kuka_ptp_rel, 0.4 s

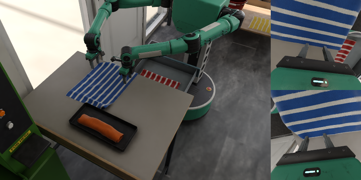R joints 92 45 -100 68 -86 82 -73, 719 -399 845, 0 0 -100, 99 11 0, 52. L joints 92 -13 -106 41 -76 81 -31, 698 -138 844, -1 0 -100, -99 -11 1, 52. Torso joints 541. Base. Camera 1532 536 1941, -54 -39 -75, -59 81 0

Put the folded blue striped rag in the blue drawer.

R: PTP_REL {A1 -2.29, A2 -0.37, A3 -0.21, A4 -0.71, A5 -0.70, A6 -2.28, A7 -0.19}
L: PTP_REL {A1 -2.46, A2 -1.16, A3 -0.83, A4 -2.42, A5 -0.88, A6 -1.50, A7 -1.01}
